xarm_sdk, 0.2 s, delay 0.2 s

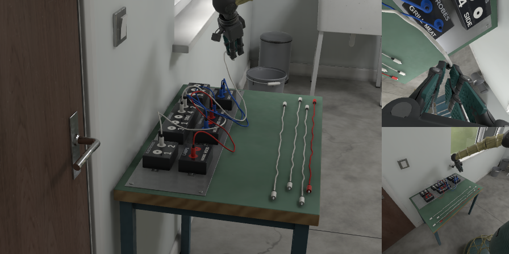R 800 -496 192, -18 -48 -86, 52 -78 33, 11. Camera 845 1581 802, 5 -91 -40, -100 -6 2
arm.set_servo_cartesian([800.5, -495.9, 192.1, 158.7, 23.1, 25.0])
arm.set_gripper_position(87)

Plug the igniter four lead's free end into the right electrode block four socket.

arm.set_servo_cartesian([871.6, -486.7, 191.6, 165.5, 2.6, 11.9])
arm.set_gripper_position(0)
